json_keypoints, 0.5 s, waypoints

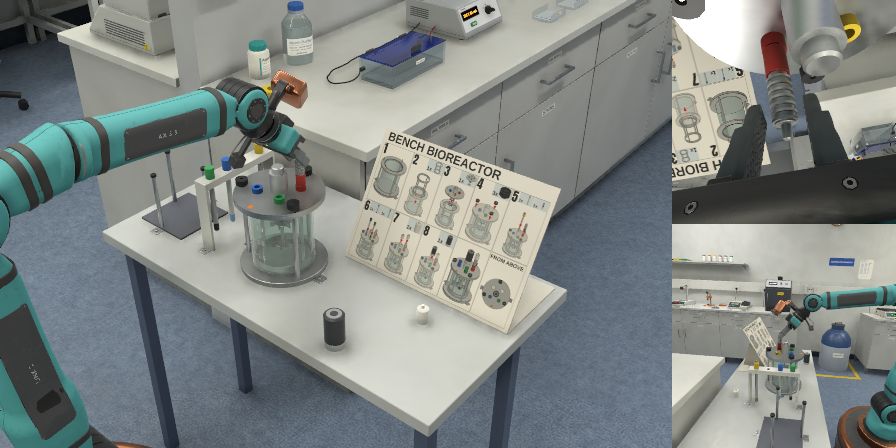R 645 203 264, 60 21 -77, -33 94 0, 31. Camera -20 -1125 1072, 41 73 -55, 86 -51 -3
{"arm": {"points": [573.7, 177.3, 357.4, 653.6, 178.6, 264.3, 636.6, 227.0, 264.6]}}

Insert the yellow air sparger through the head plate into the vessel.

{"arm": {"points": [564.5, 227.1, 413.7, 637.0, 229.4, 313.5, 610.7, 283.4, 313.7]}}
